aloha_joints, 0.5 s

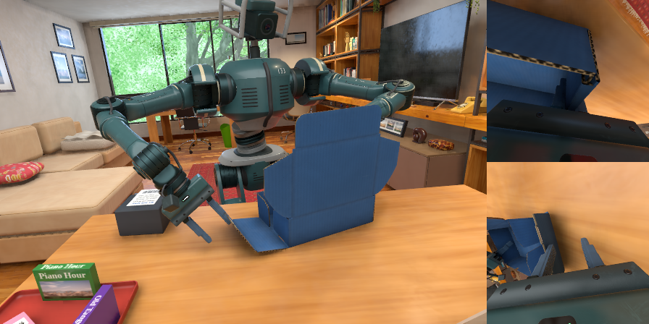R joints 75 65 -92 89 -63 56 9, 488 -281 55, 12 56 -82, 7 -83 -55, 50. L joints 78 34 -103 114 -133 77 94, 452 109 26, 42 3 -91, -8 100 0, 9. Torso joints 373. Base. Camera 1052 -361 377, -92 26 -29, 29 95 -7
[1.364, 0.599, -1.792, 1.989, -2.315, 1.339, 1.634, 0.08, 1.312, 1.132, -1.612, 1.554, -1.102, 0.979, 0.155, 0.45, 0.373, 0.000, 0.000, 0.000]

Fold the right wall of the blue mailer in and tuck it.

[1.342, 0.594, -1.809, 1.977, -2.351, 1.322, 1.648, 0.00, 1.122, 1.154, -1.499, 1.608, -0.708, 0.780, -0.083, 0.60, 0.374, 0.000, 0.000, 0.000]
